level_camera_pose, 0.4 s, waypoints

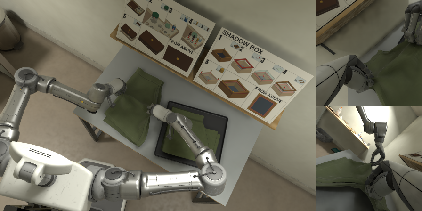R 80 1417 460, -21 93 30, -81 -34 49, 0, tips 18 48 131, 24 63 136, 7 62 134, -11 57 131. L -99 1412 578, 5 100 6, -65 8 -76, 0, tips 18 -49 132, 25 -62 136, 6 -61 135, -11 -55 131. Base. Camera 2322, 7 94 34, 100 -8 0
R520854365479593530419466549000t500500500i500500500m500500500r500500500 L475853394505600506435508424000t500500500i500500500m500500500r500500500 B500500500

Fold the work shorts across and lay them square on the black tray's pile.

R520853365479593530419466549000t502522490i498481492m500493497r500501500 L475852395t503475487i497520491m500509495
